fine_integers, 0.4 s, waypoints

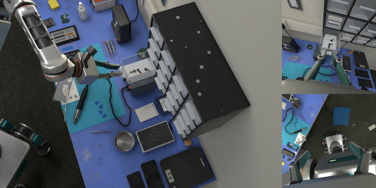R 338 59 498, 0 0 -100, 0 -100 0, 144. L 613 536 378, 54 54 -64, 71 -71 0, 21. Camera 842 144 1339, -10 33 -94, 91 40 5
33796,5937,49769,-31414,2,15,14389,61250,53554,37784,-23935,-9879,-11125,2074

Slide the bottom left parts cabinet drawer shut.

33759,5912,49799,-31414,2,3,14393,65695,58024,37117,-23896,-9872,-11171,2072
